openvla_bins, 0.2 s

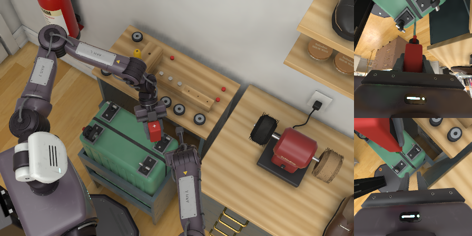R -9 132 1557, -23 2 97, 94 -26 22, 20. L -83 61 1577, 14 89 43, 97 -22 13, 42. Base. Camera 2448, 3 -41 -91

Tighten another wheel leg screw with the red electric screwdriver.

128 128 128 128 128 128 46 111 142 118 128 130 130 74 128 128 128
